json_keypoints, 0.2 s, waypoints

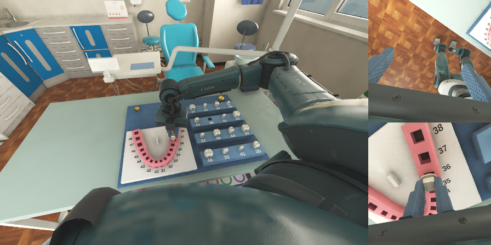R 414 -171 85, 0 1 -100, -59 -81 -1, 17. L 361 321 470, 0 0 -100, 0 -100 0, 110. Base. Head -30 48. Camera 97 -39 536, 58 -33 -74, -50 -87 0
{"right": {"points": [414.4, -172.3, 205.1, 425.2, -156.2, 85.2, 403.4, -186.4, 85.0]}, "left": {"points": [360.8, 321.0, 590.4, 360.9, 255.9, 470.5, 360.7, 385.9, 470.4]}, "base": [0.0, 0.0, 0.000], "head": [-0.525, 0.839]}

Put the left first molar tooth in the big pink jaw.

{"right": {"points": [414.4, -172.3, 199.1, 422.9, -159.5, 79.2, 405.8, -183.2, 79.0]}, "left": {"points": [360.8, 320.9, 590.6, 360.9, 255.8, 470.6, 360.8, 385.8, 470.5]}, "base": [0.2, 0.0, 0.000], "head": [-0.522, 0.838]}
